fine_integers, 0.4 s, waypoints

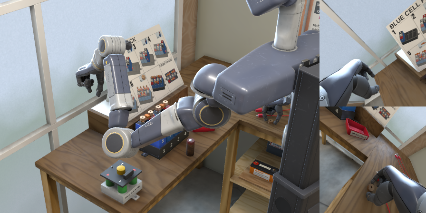R 353 -429 15, 0 0 -100, 96 28 0, 16, tips 15 25 124, 15 69 126, 7 44 75, -10 40 66, -21 39 59. L 546 333 324, 0 0 -100, -97 -26 0, 14, tips 15 -26 125, 15 -67 125, 6 -44 74, -10 -40 66, -22 -39 59. Base. Camera -666 954 1085, 68 -51 -52, -60 -80 1
35267,-42878,1541,-18888,-25071,49,1624,1514,2515,12429,1541,6909,12576,658,4370,7455,-1009,4022,6592,-2131,3926,5935,54645,33313,32397,-24904,19085,-37,1376,1541,-2648,12465,1529,-6691,12520,648,-4358,7413,-969,-3998,6582,-2151,-3878,5944,0,0,0

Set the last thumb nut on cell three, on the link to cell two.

35217,-42862,1625,-18827,-25081,0,471,1524,3219,12429,1641,5818,12533,652,4369,7464,-1020,4182,6497,-2185,3957,5877,54708,33365,32398,-24907,19086,-41,1401,1552,-2628,12468,1511,-6683,12515,644,-4364,7379,-972,-4016,6570,-2112,-3879,5873,14,-23,-3
